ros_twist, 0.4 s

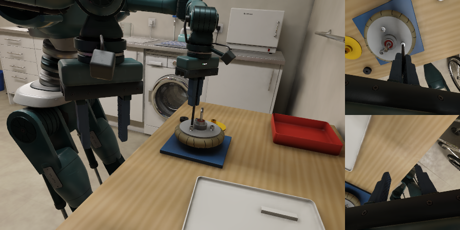R 307 -410 182, 0 0 -100, -77 -64 1, 49. L 425 -101 154, -1 -1 -100, -69 -72 1, 5. Base. Camera 463 -737 371, -14 91 -38, 98 17 6

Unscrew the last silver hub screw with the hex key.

right_twist: {linear: {x: 0.000, y: 0.000, z: 0.000}, angular: {x: 0.00, y: 0.00, z: 0.00}}
right_gripper: {position: 0.049}
left_twist: {linear: {x: 0.001, y: -0.001, z: -0.003}, angular: {x: 0.00, y: 0.00, z: -0.09}}
left_gripper: {position: 0.000}
cmd_vel: {linear: {x: 0.000, y: 0.000}, angular: {z: 0.000}}
